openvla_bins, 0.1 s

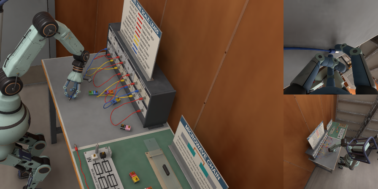R -426 6 1961, -27 95 14, -11 11 -99, 31, tips 0 28 102, 18 10 146, -18 10 146. Base. Camera 1418, 16 -72 -68

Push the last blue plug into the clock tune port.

128 128 128 128 128 128 55 128 128 128 128 128 128 128 128 128 128 128 128
